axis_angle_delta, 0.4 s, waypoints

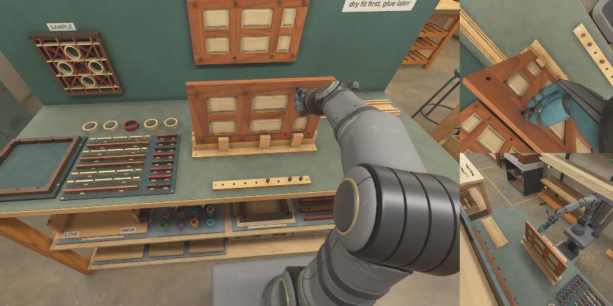R 571 -116 1129, 100 1 0, 0 0 -100, 5, tips 12 28 104, 20 46 105, 5 47 105. Base. Head -5 48. Camera 18 152 1493, 67 -6 -74, -9 -100 0

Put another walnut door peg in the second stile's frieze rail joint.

position: 0.6 -0.3 -0.2; rotation: -0.07 -0.85 0.52 2.7; gripper: 0.0; thumb: 0.1 0.9 -0.3; index: -0.1 -0.5 -0.2; middle: 0.0 -0.5 -0.2
base: 0.0 0.0 0.0
head: -0.1 0.0
